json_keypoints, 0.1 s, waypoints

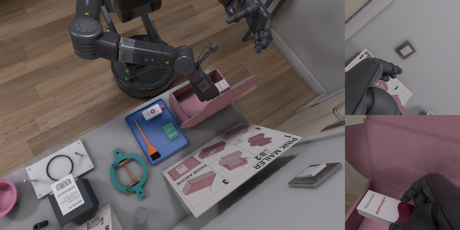R 645 5 125, -3 48 -87, 100 2 -3, 23, tips 16 20 124, 15 70 125, 6 45 63, -10 43 56, -22 42 50. L 606 52 403, 34 -94 6, -94 -34 0, 96, tips 15 12 123, 21 -106 124, 4 -106 125, -13 -107 122, -28 -104 102. Base. Camera 822 -371 851, -22 23 -95, 50 86 9
{"right": {"points": [648.7, -53.2, 230.2, 623.4, 4.4, 125.9, 665.9, 5.4, 124.8], "thumb": [15.8, 20.1, 124.1], "index": [14.9, 70.0, 125.0], "middle": [6.0, 45.2, 62.6], "ring": [-9.9, 43.2, 56.0], "little": [-21.8, 41.5, 50.5]}, "left": {"points": [565.2, 164.3, 396.4, 551.3, 31.9, 402.9, 660.4, 71.3, 403.3], "thumb": [15.0, 12.0, 123.1], "index": [21.1, -105.6, 124.2], "middle": [4.0, -106.2, 125.3], "ring": [-12.6, -106.9, 121.5], "little": [-28.1, -104.4, 102.2]}, "base": [0.0, 0.0, 0.000]}

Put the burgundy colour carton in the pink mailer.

{"right": {"points": [647.7, -51.8, 197.1, 630.5, 5.9, 92.4, 656.9, 6.3, 91.7], "thumb": [16.6, 30.0, 122.2], "index": [16.1, 60.8, 123.0], "ring": [-10.0, 43.4, 55.9], "little": [-21.3, 41.0, 50.8]}, "left": {"points": [565.3, 164.1, 396.2, 551.4, 31.7, 402.6, 660.5, 71.0, 403.1]}, "base": [0.1, -0.2, 0.000]}
